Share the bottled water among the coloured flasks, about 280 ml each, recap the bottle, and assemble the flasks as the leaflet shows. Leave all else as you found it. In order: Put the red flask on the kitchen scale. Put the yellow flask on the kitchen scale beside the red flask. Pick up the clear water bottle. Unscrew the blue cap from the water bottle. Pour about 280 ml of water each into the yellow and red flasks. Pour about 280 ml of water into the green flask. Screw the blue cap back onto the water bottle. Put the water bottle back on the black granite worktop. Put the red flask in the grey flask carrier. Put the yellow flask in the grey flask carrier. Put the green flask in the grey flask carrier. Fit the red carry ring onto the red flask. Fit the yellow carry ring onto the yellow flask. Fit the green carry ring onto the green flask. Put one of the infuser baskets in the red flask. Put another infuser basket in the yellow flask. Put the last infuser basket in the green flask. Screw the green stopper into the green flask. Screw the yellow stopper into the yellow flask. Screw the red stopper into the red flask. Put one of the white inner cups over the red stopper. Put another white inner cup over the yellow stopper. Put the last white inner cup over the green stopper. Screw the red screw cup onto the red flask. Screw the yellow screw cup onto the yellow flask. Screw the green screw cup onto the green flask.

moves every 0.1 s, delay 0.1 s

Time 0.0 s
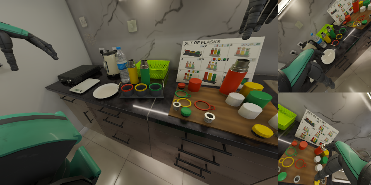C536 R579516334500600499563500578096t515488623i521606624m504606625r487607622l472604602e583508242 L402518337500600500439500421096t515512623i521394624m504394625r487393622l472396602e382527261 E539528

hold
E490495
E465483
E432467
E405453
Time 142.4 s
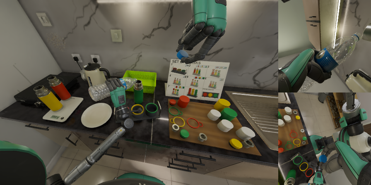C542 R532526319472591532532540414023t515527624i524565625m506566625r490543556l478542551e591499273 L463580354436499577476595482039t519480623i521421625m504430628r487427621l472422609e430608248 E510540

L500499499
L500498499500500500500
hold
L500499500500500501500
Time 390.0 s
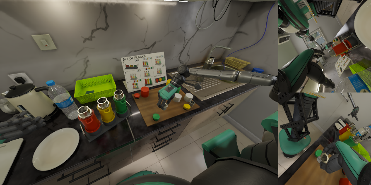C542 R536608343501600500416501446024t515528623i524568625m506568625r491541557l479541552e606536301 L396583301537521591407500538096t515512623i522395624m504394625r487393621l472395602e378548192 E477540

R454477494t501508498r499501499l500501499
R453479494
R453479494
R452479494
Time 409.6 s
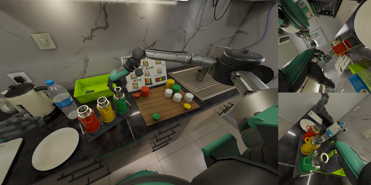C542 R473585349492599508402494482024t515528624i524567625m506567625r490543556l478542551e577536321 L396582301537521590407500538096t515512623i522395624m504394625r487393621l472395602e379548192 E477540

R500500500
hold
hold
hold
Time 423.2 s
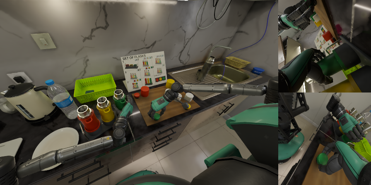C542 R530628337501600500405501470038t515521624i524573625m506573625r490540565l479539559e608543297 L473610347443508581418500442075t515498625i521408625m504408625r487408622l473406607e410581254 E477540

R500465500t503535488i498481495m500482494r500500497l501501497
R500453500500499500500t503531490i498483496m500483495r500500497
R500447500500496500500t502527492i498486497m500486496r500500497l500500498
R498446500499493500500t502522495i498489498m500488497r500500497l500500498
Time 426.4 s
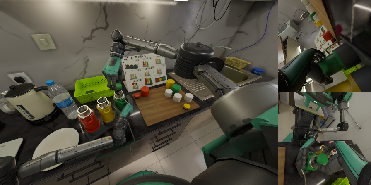C542 R472577349501600501466501406038t515520624i524572625m506573626r490543556l478542551e543533325 L473611347443508581418500442075t515498625i521408625m504408625r487408622l473406607e410581254 E477540

Rt501514498m500493498
Rt501513498i499493499
Ri499494499m500494498
Rt501512498
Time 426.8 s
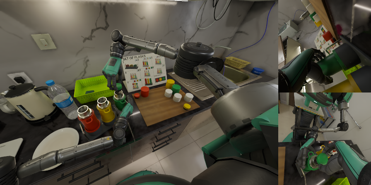C542 R472577349501600501466501406038t515520625i524572626m506573626r490543556l478542551e543533325 L473611347443508581418500442075t515498625i521408625m504408625r487408622l473406607e410581254 E477540

Rt501511498i499495499
Rm500495499
Rt501510498
Rt501511498
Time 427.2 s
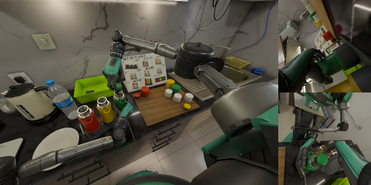C542 R472577349501600501466501406038t515519625i524573626m506573626r490543556l478542551e543533325 L473611347443508581418500442075t515498625i521408625m504408625r487408622l473406607e410581254 E477540

Rt501513498i499494499m500494498
Rt501514498i499493499m500493498
Rt501515498
Rt501514497
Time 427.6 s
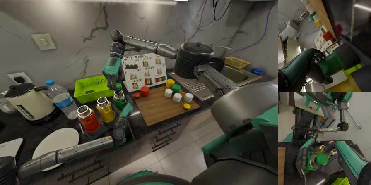C542 R472577349501600501466501406038t515520625i524573626m506573626r490543556l478542551e543533325 L473611347443508581418500442075t515498625i521408625m504408625r487408622l473406607e410581254 E477540

Rt501513497
Rt501511498i499495499m500494499
Rt501510499m500495499
Rt501512498i499494498m500494498
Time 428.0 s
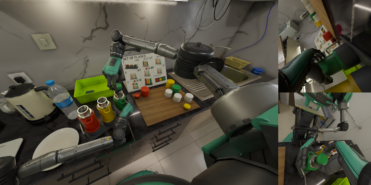C542 R472577349501600501466501406038t515520624i524573626m506573626r490543556l478542551e543533325 L473611347443508581418500442075t515498625i521408625m504408625r487408622l473406607e410581254 E477540

hold
Ri499494499
Rt501515497i499493499m500493498
Rt502519496i499491499m500491498
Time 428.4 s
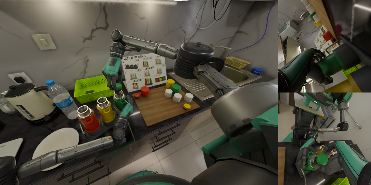C542 R472577349501600501466501406038t515519625i524573625m506573625r490543556l478542551e543533325 L473611347443508581418500442075t515498625i521408625m504408625r487408622l473406607e410581254 E477540

Rt502518496
Rt502517497m500492498
Rt501515497i498493498
Rt501513498m500494498
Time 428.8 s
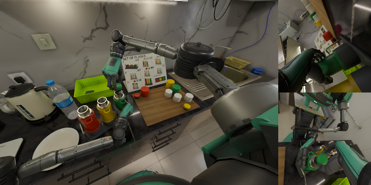C542 R472577349501600501466501406038t516520625i524573626m506573626r490543556l478542551e543533325 L473611347443508581418500442075t515498625i521408625m504408625r487408622l473406607e410581254 E477540

Rt501511498i499494499
Rt501512498
Rt501515497i499493499m500493498
hold
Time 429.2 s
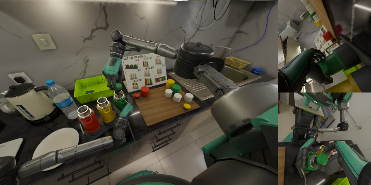C542 R472577349501600501466501406038t516519625i524573625m506573625r490543556l478542551e543533325 L473611347443508581418500442075t515498625i521408625m504408625r487408622l473406607e410581254 E477540

Rt500514497
hold
hold
hold
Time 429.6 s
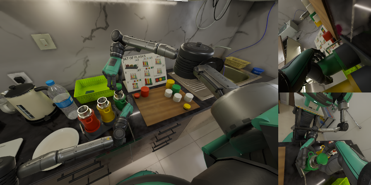C542 R472577349501600501466501406038t515520624i524573625m506573626r490543556l478542551e543533325 L473611347443508581418500442075t515498625i521408625m504408625r487408622l473406607e410581254 E477540

hold
Rt501515497
hold
hold
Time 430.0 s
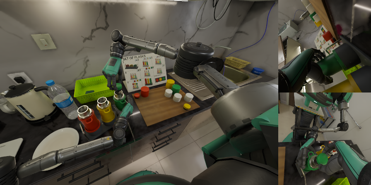C542 R472577349501600501466501406038t515520624i524573625m506573626r490543556l478542551e543533325 L473611347443508581418500442075t515498625i521408625m504408625r487408622l473406607e410581254 E477540

hold
hold
hold
hold
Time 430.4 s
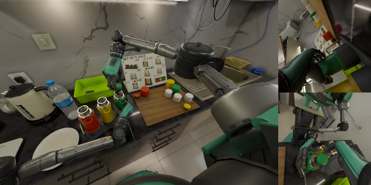C542 R472577349501600501466501406038t515520624i524573625m506573626r490543556l478542551e543533325 L473611347443508581418500442075t515498625i521408625m504408625r487408622l473406607e410581254 E477540

hold
hold
hold
hold
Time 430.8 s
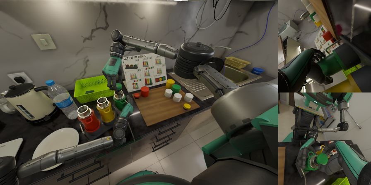C542 R472577349501600501466501406038t515520624i524573625m506573626r490543556l478542551e543533325 L473611347443508581418500442075t515498625i521408625m504408625r487408622l473406607e410581254 E477540

hold
hold
hold
hold
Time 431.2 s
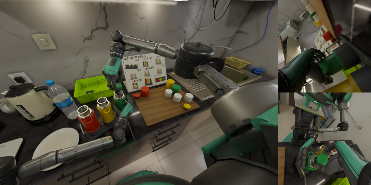C542 R472577349501600501466501406038t515520624i524573625m506573626r490543556l478542551e543533325 L473611347443508581418500442075t515498625i521408625m504408625r487408622l473406607e410581254 E477540

R500505499499500501500 L500500500t500497500i500506500m500505500r500505500l500510502
R499510499 L500500501t500491500m500511500r500511500
R499512499499500501500 Lt500490500i500506500m500506500r500505500
R500510500 Li500506500m500505500r500505500
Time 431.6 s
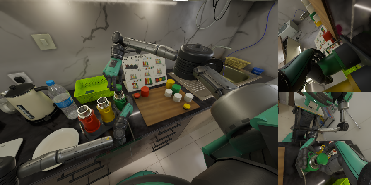C542 R472580349500600500466499406038t515520624i524573625m506573626r490543556l478542551e543535325 L473611347443508581418500442065t515494625i521414625m504415625r487415622l473415609e411581254 E477540

R500509500 Lt500495500i500504500m500502500r500501500l500503500
R500508500500504500500 Lt501478498i500512500m500508499r500504500l500501500
R500505500500521499500 Lt502461493i500520498m500512498r501505500l500502500
R500502500500540499500e543499501 Lt503455490i500522497m500513498r501506500l500502500
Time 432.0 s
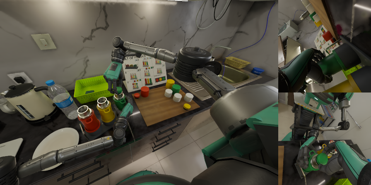C542 R472584349500600499461499408038t515520624i524573625m506573625r490543556l478542551e547537326 L473611347443508581418500442062t515493625i521416625m504416625r487416622l473416609e411581254 E477540

R501502500500549500500t500516497i499492498m500492498 Lt503455488i499524496m500515497l500503500
R501502500500552500500t500517496i499491498e552494494 Lt503455488r500506499
R500502500499552500500t500518496 Ll500504501
R500502500499551500500m500491497e538486490 Lt503459491i500522497m500514498
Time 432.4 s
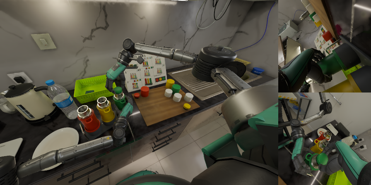C542 R472584349500600500410500456038t515520624i524572625m506572625r490543556l478542551e568534324 L473611347443508581418499442060t515492625i521417625m504416625r487416622l473417609e410581254 E477540

R500502499500548500500t501519496 Lt502466494i500519498m500511498r500505500
R500502499500545500500 Lt501474497i500514499m501509499r500503500l500501500
R500502500500543500500e510477493 Lt500481498i500510499m501507499
R500502500500542500500 Lt500486499i500507499m500506499r500502500
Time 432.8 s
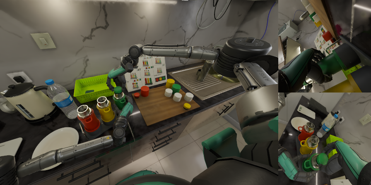C542 R472583349500600499403500523037t515520624i524572625m506572625r490543556l478542551e576525320 L473610347443508582418499442061t516493625i521417625m504416626r487416622l473417609e410580255 E477540

R500502499500542500500t502520496i499491498e496491500
R500502499500545499500 Lt500477498i500511499m500508499r500503500
R500502500500549499500 Lt502464493i499518498m500511498r500504500l500502500
R500502500500551499500 L499500500t502455489i499523496m500514497r501506500l500503500
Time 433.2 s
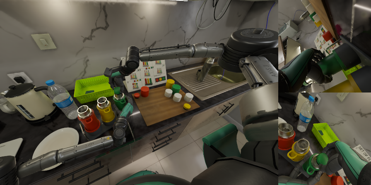C542 R472584349500600499435501576037t515520624i524572625m506572625r490543556l478542551e571522321 L473611347443508582418500442061t515493625i521417625m504416625r487416622l473417609e410581254 E477540

R499502500500551499500 Li499522497
R499502500500552499500e455494506 Lt502458490
R500502499500552499500t502518496e452493503 Lt502462492i500520497m501513497r500505499l500504501
R500502500500552498500e449492499 Lt501468495i500517498m501511498r500504499
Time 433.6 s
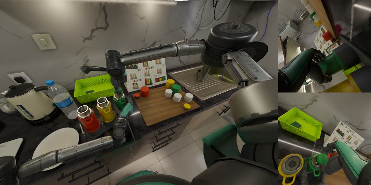C542 R472584349499600499505501600037t515520624i524572625m506572625r490543556l478542551e554519324 L473611347443508581418499442060t515492625i521417625m504417625r488416622l473417609e410581254 E477540

R500502500499548498500 Lt501474497i500514499m501509499r500503500l500503500
R500501499500531499500m500492498 Lt500480498i500510499m500507499l500501500
R500501499500512499500t502519496 Lt500483499i500509500r500502500
Rt502520496m500491498 Ll500502500
